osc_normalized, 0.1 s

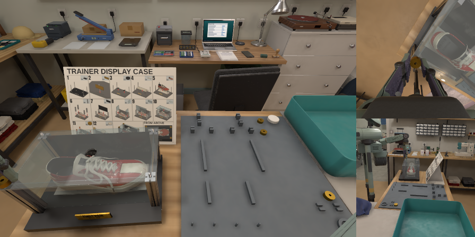R 582 212 191, 0 -1 -100, 11 -99 1, 24. Base. Head -29 41. Camera 230 -40 534, 66 -36 -66, -48 -88 0

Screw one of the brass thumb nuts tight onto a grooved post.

[0.000, 0.000, 0.000, 0.000, -0.004, -0.011, 0.74, 0.000, 0.000, 0.000, 0.000, 0.000]
